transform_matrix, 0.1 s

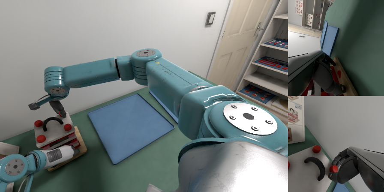R 641 -259 146, 0 -1 -100, 98 -21 0, 25, tips 15 26 124, 23 66 125, 6 66 125. L 540 -167 23, 46 -22 -86, 40 92 -2, 47, tips 10 -5 123, 13 -89 125, 6 -43 73. Base. Head -59 37. Camera 118 -74 560, 41 -68 -60, -86 -52 0
right matrix: 0.209 0.978 -0.001 0.641 0.978 -0.209 -0.005 -0.259 -0.005 0.000 -1.000 0.146; gripper: 0.025; thumb: 0.015 0.026 0.124; index: 0.023 0.066 0.125; middle: 0.006 0.066 0.125
left matrix: -0.791 0.399 0.465 0.540 0.335 0.917 -0.217 -0.167 -0.513 -0.016 -0.858 0.023; gripper: 0.047; thumb: 0.010 -0.005 0.123; index: 0.013 -0.089 0.125; middle: 0.006 -0.043 0.073
base: 0.000 0.000 0.000
head: -1.028 0.649

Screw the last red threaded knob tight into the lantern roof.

right matrix: -0.203 0.979 -0.004 0.642 0.979 0.203 0.002 -0.260 0.003 -0.004 -1.000 0.146; gripper: 0.026; thumb: 0.014 0.026 0.124; middle: 0.006 0.068 0.125
left matrix: -0.796 0.398 0.456 0.539 0.342 0.917 -0.204 -0.165 -0.500 -0.006 -0.866 0.014; gripper: 0.045; thumb: 0.016 -0.005 0.124; index: 0.015 -0.087 0.126; middle: 0.006 -0.043 0.072
head: -1.025 0.649
